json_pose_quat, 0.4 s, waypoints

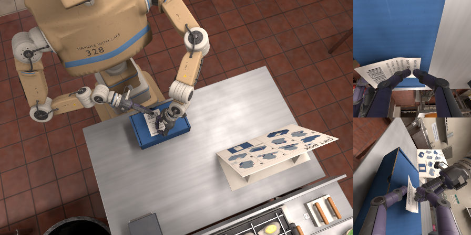R 372 30 936, 65 68 -34, 52 -7 85, 18, tips 0 -18 146, 0 17 147. L 459 25 916, -6 -43 -90, 99 -14 0, 3, tips 0 10 145, 0 -10 147. Base. Camera 782 -81 2081, -27 17 -95, 50 87 1
{"right": {"position": [0.372, 0.030, 0.936], "rotation": [0.091, 0.463, 0.674, 0.568], "gripper": 0.018, "thumb": [0.000, -0.018, 0.146], "index": [0.000, 0.017, 0.147]}, "left": {"position": [0.459, 0.025, 0.916], "rotation": [0.146, 0.735, 0.641, -0.166], "gripper": 0.003, "thumb": [0.000, 0.010, 0.145], "index": [0.000, -0.010, 0.147]}, "base": [0.000, 0.000, 0.000]}

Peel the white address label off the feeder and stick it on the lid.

{"right": {"position": [0.368, 0.031, 0.937], "rotation": [0.089, 0.462, 0.675, 0.569], "gripper": 0.017, "thumb": [0.000, -0.017, 0.146], "index": [0.000, 0.018, 0.146]}, "left": {"position": [0.458, 0.026, 0.906], "rotation": [0.141, 0.735, 0.643, -0.165], "gripper": 0.016, "thumb": [0.000, 0.023, 0.150], "index": [0.000, -0.010, 0.148]}, "base": [-0.001, 0.000, -0.001]}
